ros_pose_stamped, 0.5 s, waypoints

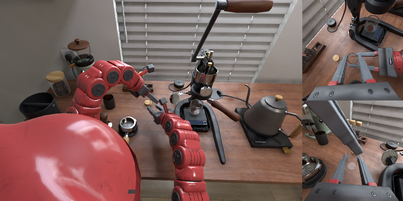R 520 457 72, 31 85 -42, 94 -34 -1, 33. L 519 454 134, 57 -10 -82, -18 -98 0, 32. Camera 139 63 637, 50 53 -69, 73 -68 0
right_pose: {position: {x: 0.5197, y: 0.4566, z: 0.0720}, orientation: {x: -0.692, y: -0.481, z: -0.439, w: 0.311}}
right_gripper: {position: 0.0326}
left_pose: {position: {x: 0.5193, y: 0.4539, z: 0.1336}, orientation: {x: 0.950, y: -0.087, z: 0.300, w: 0.026}}
left_gripper: {position: 0.0319}

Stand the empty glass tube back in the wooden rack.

right_pose: {position: {x: 0.5198, y: 0.4568, z: 0.0723}, orientation: {x: -0.692, y: -0.481, z: -0.439, w: 0.311}}
right_gripper: {position: 0.0596}
left_pose: {position: {x: 0.5195, y: 0.4540, z: 0.1337}, orientation: {x: 0.950, y: -0.086, z: 0.300, w: 0.026}}
left_gripper: {position: 0.0000}
